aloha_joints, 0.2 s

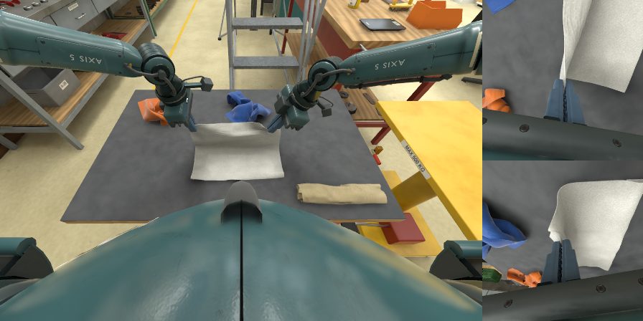R joints 109 34 -128 96 -62 37 125, 508 -95 906, 13 43 -90, -97 -13 -20, 2. L joints 111 34 -126 99 -80 54 -31, 504 148 914, 17 -12 -98, -99 -1 -17, 2. Torso joints 382. Base. Head 0 54. Camera 102 0 1299, 58 0 -81, 0 -100 0
[1.938, 0.596, -2.199, 1.734, -1.400, 0.935, -0.542, 0.02, 1.894, 0.587, -2.234, 1.680, -1.088, 0.653, 2.181, 0.02, 0.382, 0.000, 0.000, 0.000, 0.001, 0.950]

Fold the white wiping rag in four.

[1.924, 0.642, -2.202, 1.873, -1.584, 0.908, -0.375, 0.00, 1.904, 0.613, -2.257, 1.799, -1.285, 0.598, 2.348, 0.00, 0.382, 0.000, 0.000, 0.000, 0.002, 0.949]
